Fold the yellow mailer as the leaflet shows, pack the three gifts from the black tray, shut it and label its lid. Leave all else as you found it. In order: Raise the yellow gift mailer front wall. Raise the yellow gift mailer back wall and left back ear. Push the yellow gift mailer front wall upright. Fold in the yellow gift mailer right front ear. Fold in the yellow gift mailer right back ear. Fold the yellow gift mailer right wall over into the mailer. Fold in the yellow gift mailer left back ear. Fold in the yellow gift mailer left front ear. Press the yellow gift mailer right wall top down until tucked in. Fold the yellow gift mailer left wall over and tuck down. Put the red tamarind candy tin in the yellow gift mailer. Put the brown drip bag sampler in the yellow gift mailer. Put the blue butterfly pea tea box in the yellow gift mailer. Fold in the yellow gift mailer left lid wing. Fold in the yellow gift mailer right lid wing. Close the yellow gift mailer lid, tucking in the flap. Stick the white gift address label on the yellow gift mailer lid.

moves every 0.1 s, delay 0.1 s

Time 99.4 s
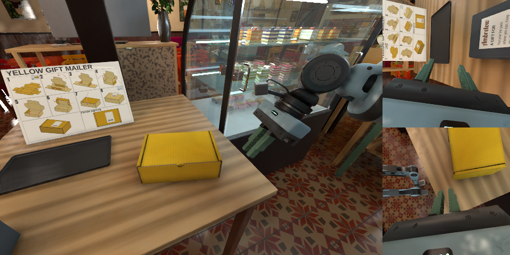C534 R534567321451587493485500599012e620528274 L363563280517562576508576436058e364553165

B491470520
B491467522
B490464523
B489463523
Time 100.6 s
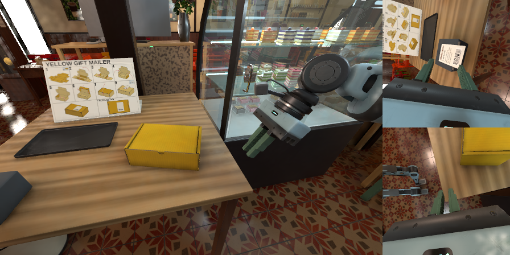C534 R534566321450587493485500599012e619528274 L363563280517562577508577436058e364553166

B496486509
B498492505
hold
hold
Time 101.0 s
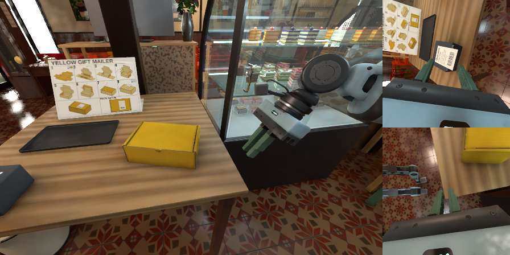C534 R534567321450586493485500599012e619528274 L363563280517562577508577436058e363553166

hold
hold
hold
hold
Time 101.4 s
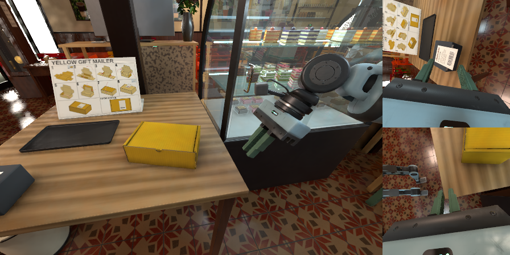C534 R534566321450587493485500599012e620528274 L363563280517562576508576436058e364553166

L499503501
L496517508
L493531516
L496532521
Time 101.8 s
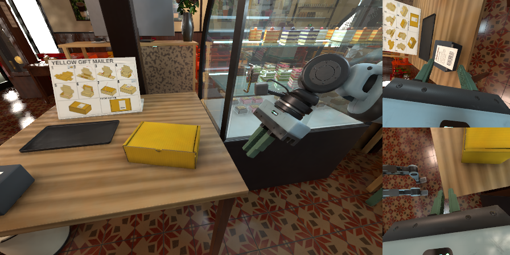C534 R534566321450587493485500599012e619528274 L362566282517562576508576436058e363553166

L502524522
L504514517
L502508510500500500494
hold
